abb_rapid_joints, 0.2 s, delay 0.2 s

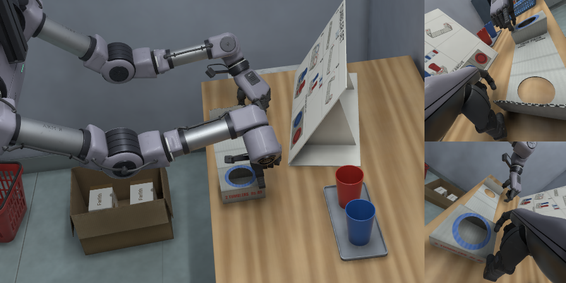R joints 45 -11 51 27 -87 -75, 619 -58 52, 0 -1 -100, 12 99 -1, 32, tips 15 14 111, 24 78 112, 5 44 74, -11 40 66, -27 37 59. L joints 38 7 56 42 -75 -60, 633 235 10, 0 -8 -100, -60 80 -7, 33, tips 15 -14 111, 24 -80 112, 5 -43 74, -11 -40 66, -27 -38 59. Torso joints 490. Base. Camera 537 -1281 1253, -2 75 -66, 99 -8 -12
T_ROB_R: MoveAbsJ [45.4,-11.5,50.8,27.1,-86.8,-74.7], vmax, fine, tool0;
T_ROB_R: g_MoveTo 32.1;
T_ROB_R: Set_thumb [15.2,13.6,111.1];
T_ROB_R: Set_index [23.7,77.8,112.3];
T_ROB_R: Set_middle [5.0,43.7,74.1];
T_ROB_R: Set_ring [-11.3,40.2,66.1];
T_ROB_R: Set_little [-27.0,37.4,59.1];
T_ROB_L: MoveAbsJ [37.7,7.4,56.3,42.3,-74.6,-60.2], vmax, fine, tool0;
T_ROB_L: g_MoveTo 32.9;
T_ROB_L: Set_thumb [15.1,-13.7,111.3];
T_ROB_L: Set_index [23.9,-79.8,112.1];
T_ROB_L: Set_middle [5.0,-43.4,74.0];
T_ROB_L: Set_ring [-11.3,-40.1,65.9];
T_ROB_L: Set_little [-27.1,-37.7,59.1];
Set_torso [489.8];
Set_base [0.0,0.0,0.0];

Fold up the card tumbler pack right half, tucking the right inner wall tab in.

T_ROB_R: MoveAbsJ [44.7,-11.6,50.6,25.9,-86.1,-74.9], vmax, fine, tool0;
T_ROB_R: g_MoveTo 36.0;
T_ROB_R: Set_thumb [15.2,13.0,111.3];
T_ROB_R: Set_index [23.7,84.5,115.4];
T_ROB_R: Set_middle [5.0,43.6,73.7];
T_ROB_R: Set_ring [-11.5,39.9,65.4];
T_ROB_R: Set_little [-27.5,38.1,58.7];
T_ROB_L: MoveAbsJ [36.4,7.3,57.8,42.8,-74.7,-59.9], vmax, fine, tool0;
T_ROB_L: Set_thumb [15.0,-13.7,111.3];
T_ROB_L: Set_index [23.9,-79.7,112.9];
T_ROB_L: Set_middle [5.0,-43.4,74.2];
T_ROB_L: Set_ring [-11.4,-40.1,66.0];
T_ROB_L: Set_little [-27.1,-37.7,58.6];
Set_base [0.1,0.0,0.0];
